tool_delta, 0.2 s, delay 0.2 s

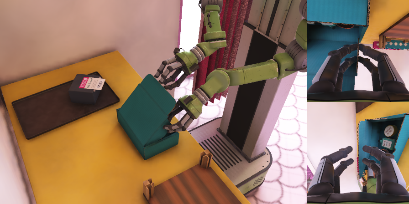R 32 699 839, -79 40 -46, 35 91 20, 23, tips 18 -20 146, 18 19 146, -18 19 146, -18 -20 146. L 49 803 703, -74 50 -45, 53 3 -85, 0, tips 18 6 145, 18 -6 145, -18 -7 146, -18 5 146. Base. Camera 922, 0 69 72, 100 0 0

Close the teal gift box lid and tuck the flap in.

R500510517501500500487t500502500i500497499m500496499r500503500 L500500500500500500500t500476485i500534476m500537473r500467477 B500500500
